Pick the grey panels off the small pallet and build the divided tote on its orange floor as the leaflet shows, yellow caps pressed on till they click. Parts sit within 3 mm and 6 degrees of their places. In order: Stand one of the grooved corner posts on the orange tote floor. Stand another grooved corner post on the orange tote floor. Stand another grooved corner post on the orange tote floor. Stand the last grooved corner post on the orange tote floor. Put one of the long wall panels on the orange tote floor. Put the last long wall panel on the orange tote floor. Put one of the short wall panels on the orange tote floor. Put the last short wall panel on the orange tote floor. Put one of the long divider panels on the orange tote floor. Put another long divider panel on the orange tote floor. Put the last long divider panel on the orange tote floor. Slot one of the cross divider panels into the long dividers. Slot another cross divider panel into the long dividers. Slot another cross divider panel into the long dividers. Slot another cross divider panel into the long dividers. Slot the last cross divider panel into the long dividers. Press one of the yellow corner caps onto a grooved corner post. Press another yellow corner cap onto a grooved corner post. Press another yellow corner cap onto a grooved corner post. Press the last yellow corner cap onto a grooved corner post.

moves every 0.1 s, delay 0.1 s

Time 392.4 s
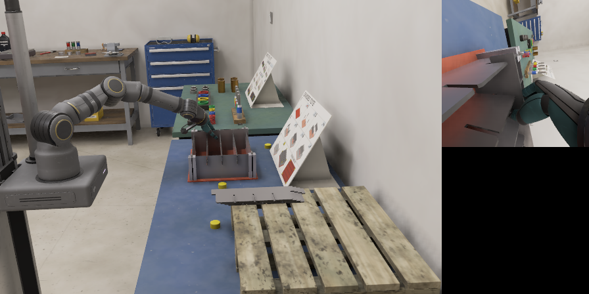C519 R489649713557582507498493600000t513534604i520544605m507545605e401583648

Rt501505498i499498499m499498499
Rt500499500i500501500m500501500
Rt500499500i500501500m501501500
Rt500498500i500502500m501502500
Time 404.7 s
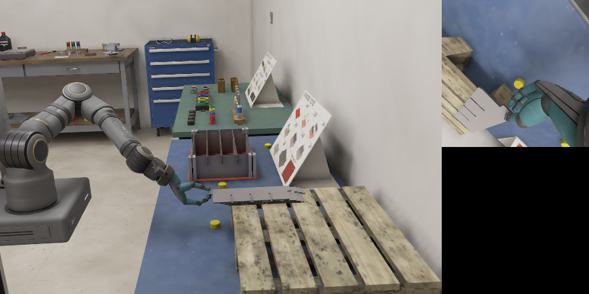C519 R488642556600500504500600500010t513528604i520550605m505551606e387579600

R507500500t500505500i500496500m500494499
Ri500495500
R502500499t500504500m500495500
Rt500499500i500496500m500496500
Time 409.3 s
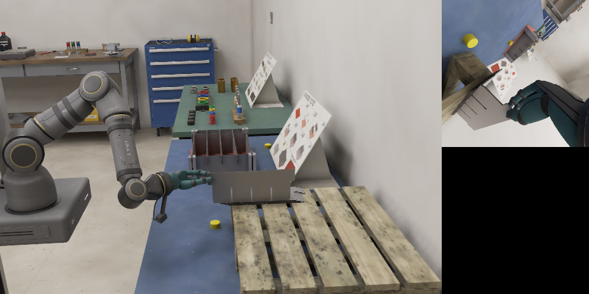C519 R491623538600500504496499600000t512533604i520545605m505545605e418564557

Rt500498500i500502499m500502500
Rt500498500m499503500
Rt500496500i500504500m499504500
Rt500497500
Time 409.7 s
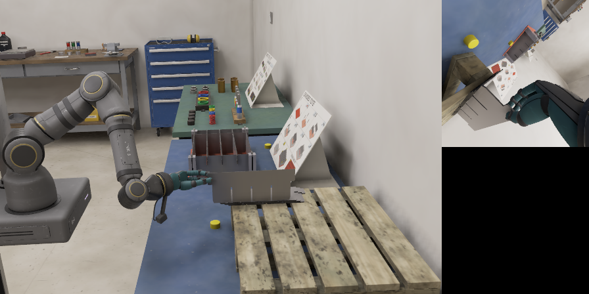C519 R491624538600500504496500600004t511530605i520547605m504548605e418564557

Rt501497500i500504500m500503500
Ri500502500m501502500
hold
R502499500500500505500t501500500e497498504
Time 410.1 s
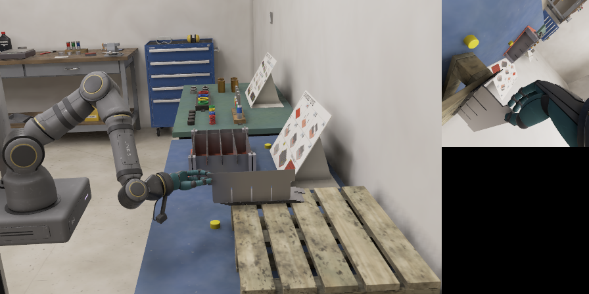C519 R491624538600500504496500600011t512527605i520551605m505551605e418564557

R505499500499500511500t501500500i500501500e494494506
R509498500499499519500e490489507
R512497500499499525500e488487506
R515496500499499530500
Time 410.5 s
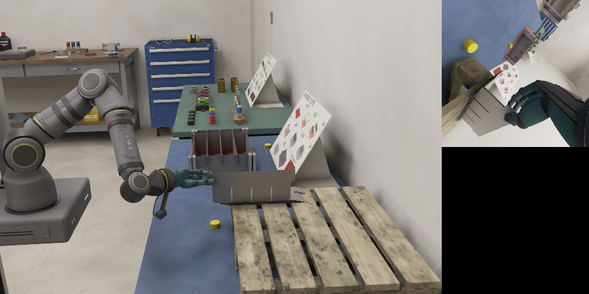C519 R492624538599513505495500600012t512527605i520551605m505551605e417563558

R516496500498500532500
R517496500497500533500
R517496499497500533500
R521497500498500533500
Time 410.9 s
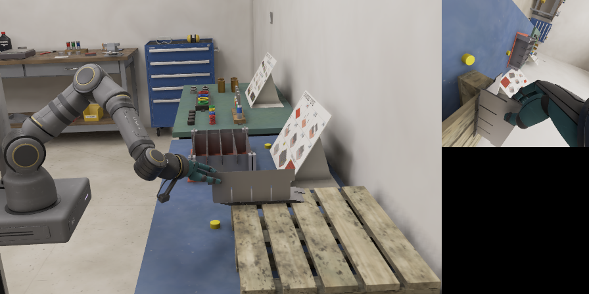C519 R497624539588547505494500600012t513527605i520552605m505552605e414560560

R526498500498500532500
R535500501498500530500
R541502502498500528500
R539503502499501523500
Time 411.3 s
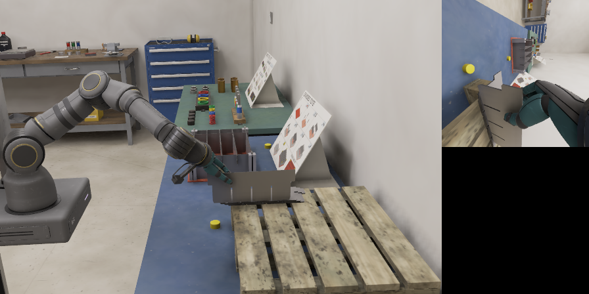C519 R505624539566575505493500600012t513527605i520552605m505552605e418564557

R532503502499501518500t500503500i500499500m500498500
R520502501t500505500i500497500m500496500
R510500501500500505500t500505500m500496500
Rt500505500i500496500m500496500
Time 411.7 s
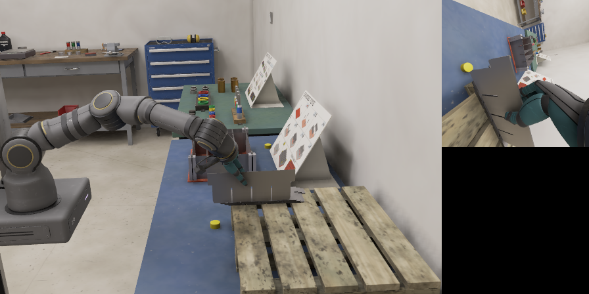C519 R515626539550586503494500600007t513530605i520550605m505549605e426576548

R501499501t500505500i500496500m500495500
Rt500505500i500496500
Rt500500499i500496501m501500500
Rt500502499i500498500m500499499
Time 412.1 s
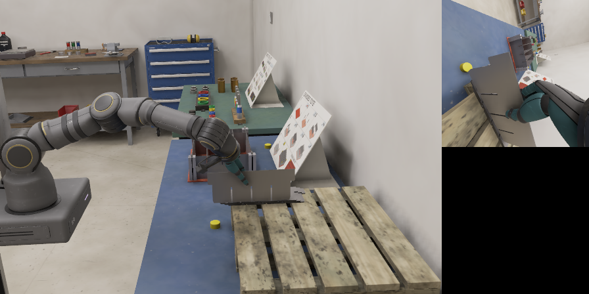C519 R515626540550587503494500600000t513533605i520546605m505546606e427577547

Rt501510497i499497499m500496498
R500500499t502517494i498495497m499492497
Rt502522491i498492496m499490495
Rt502520492
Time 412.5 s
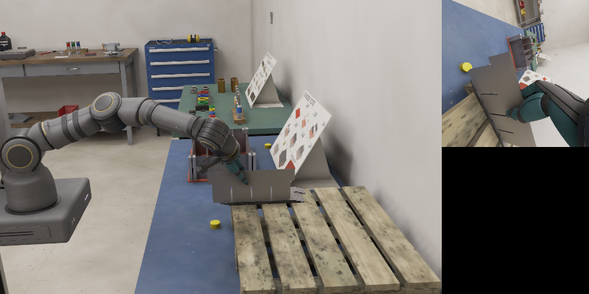C519 R515626540550587503494500600000t513535605i520546605m506546605e427577547

R500498500i498491496
R500491500
R500481500
R500470499
R499463499
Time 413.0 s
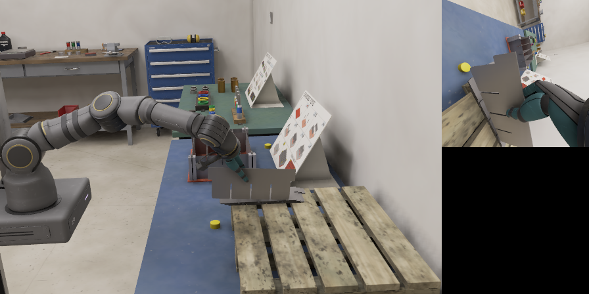C519 R515621540550587503494500600000t513535605i520546605m506546606e426576546

R499465499
R499471500
R500481500
hold
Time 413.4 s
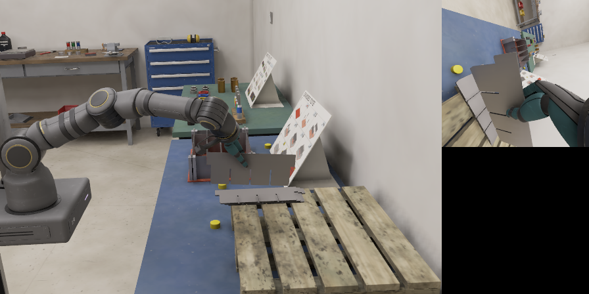C519 R515612540550587503494500600000t513535605i520546605m506546606e426574545

hold
hold
hold
hold
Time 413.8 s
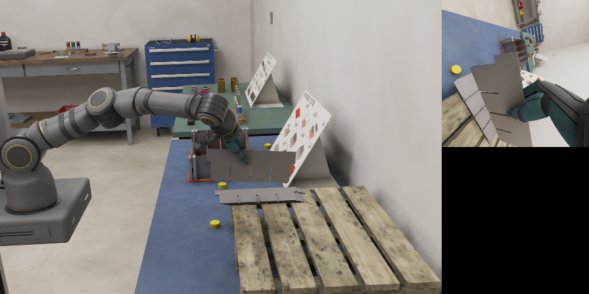C519 R515611540550587503494500600000t513535605i520546605m506546606e425573544

hold
B500504500
B501515500
B502530500
B504544500
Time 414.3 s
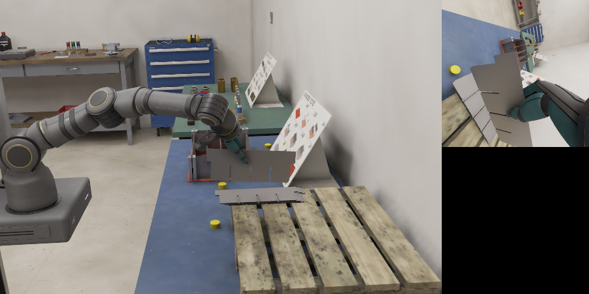C519 R515611541550587503494500600000t513535605i520546605m506546606e425573546

B504554500
B504558501
B504556501
B504548500
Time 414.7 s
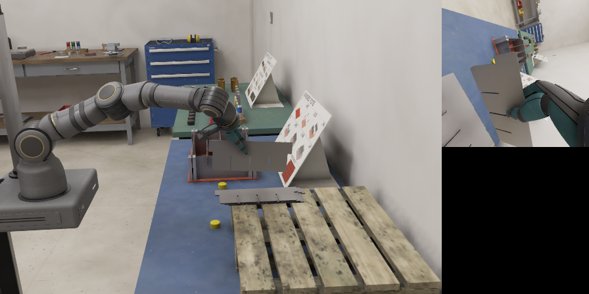C519 R516611563550587503493500600000t513535605i520546605m506546606e426573567

B503536500
B502520500
hold
hold
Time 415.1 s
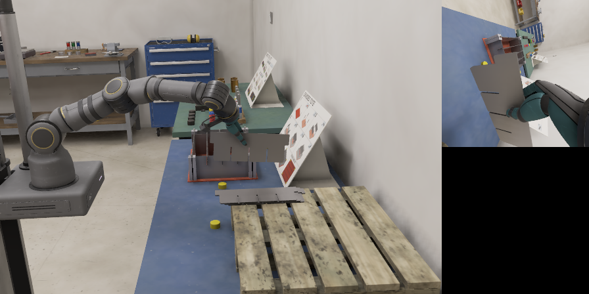C519 R516611580550587503493500600000t513535605i520546605m506546606e426573583

hold
hold
R497499510
R495499521
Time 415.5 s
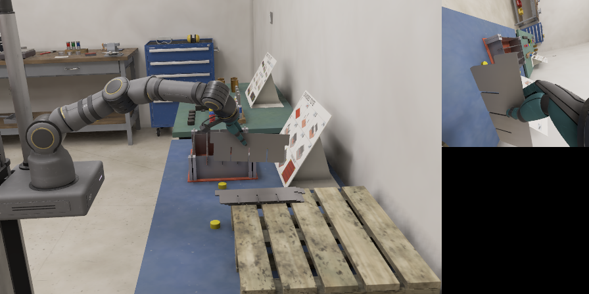C519 R516611579550587503493500600000t513535605i520546605m506546606e426573584

R491499540500500499500
R487500556
R484501568501500499500
R482501575501500499500
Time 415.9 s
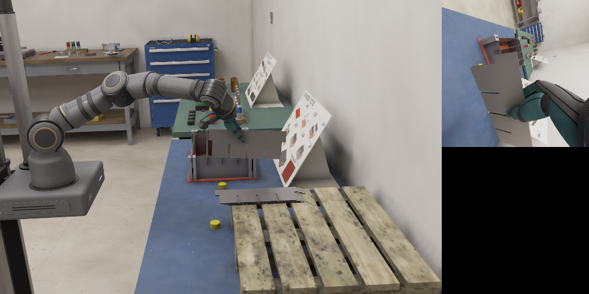C519 R514611589550586503494500600000t513535605i520546605m506546606e423569592

R482502578501500499500
R482502579
R482503579501500499500
R482503579e472496535
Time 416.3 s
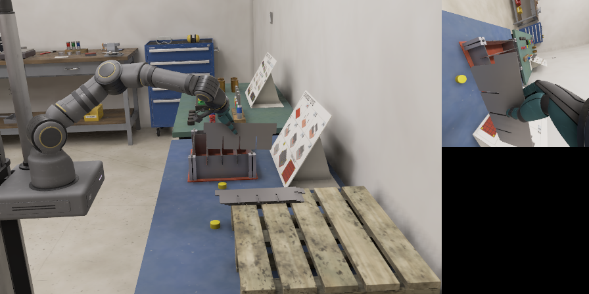C519 R509612614551586504494499600000t513535605i520546605m506546606e414563607

R481503579501500498500
R481504579
R482504579
R482505579
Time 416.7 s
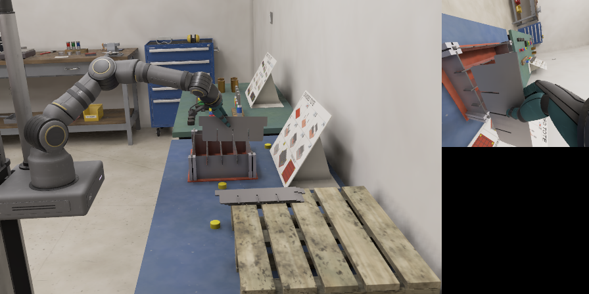C519 R502613643553585504494499600000t513535605i520546605m506546606e404563619

R482506579501499498500
R482508579
R482509578501500498500
R482511577501500498500
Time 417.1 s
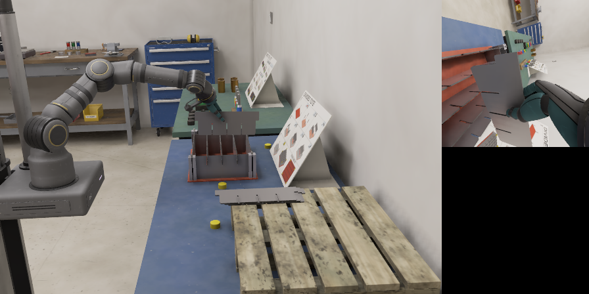C519 R497616669554584505493498600000t513535605i520546605m506546605e400567627

R483514573
R485517565501500498500
R488518550
R492518533502500498500
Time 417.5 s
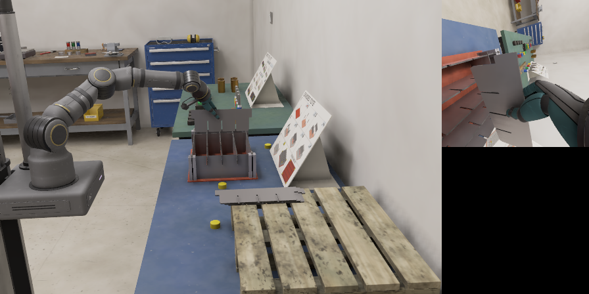C519 R492620690555583505494498600000t513535605i520546605m506546606e399574631

R496512517
hold
R500502502
hold
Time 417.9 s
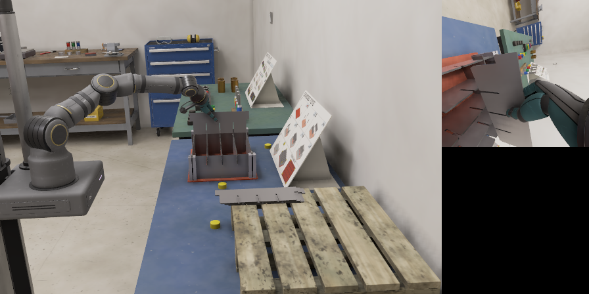C519 R490625699556583506494497600000t513535605i520546605m506546606e399579633

hold
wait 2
R500498499
R500497498
hold
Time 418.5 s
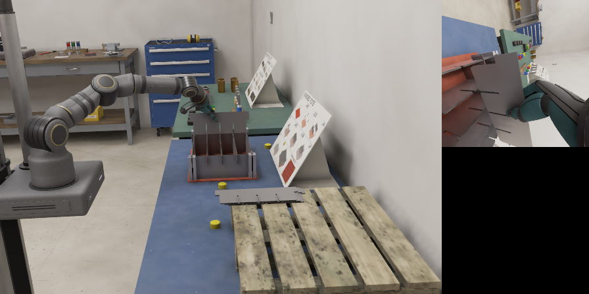C519 R490625700556582506493497600000t513535605i520546605m506546606e399579633

hold
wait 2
R500504499500499500500
R500509498
R500512498499499500500
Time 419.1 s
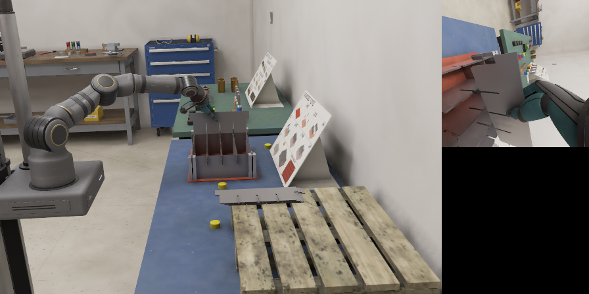C519 R490625699556582506493497600000t513535605i520546605m506546605e399579633

R501511498
R500511499t502518493m499489495
R500512499
R500516499
